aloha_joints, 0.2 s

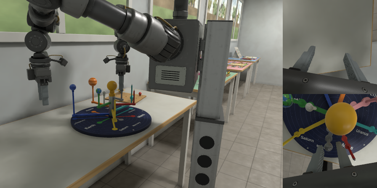R joints 112 3 -104 131 -66 8 20, 342 -47 205, 0 0 -100, 30 -95 0, 29. L joints 125 48 -131 114 -69 16 -159, 474 372 231, 0 0 -100, -77 64 0, 65. Torso joints 721. Base. Camera -93 995 469, 29 -92 -26, -95 -30 3
[2.187, 0.831, -2.283, 1.987, -1.201, 0.277, -2.773, 0.59, 1.955, 0.049, -1.823, 2.291, -1.148, 0.138, 0.345, 0.26, 0.721, 0.000, 0.000, 0.000]

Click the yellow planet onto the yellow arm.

[2.186, 0.826, -2.282, 1.986, -1.200, 0.277, -2.770, 0.59, 2.009, 0.186, -1.809, 2.330, -1.164, 0.207, 0.258, 0.62, 0.721, 0.000, 0.000, 0.000]
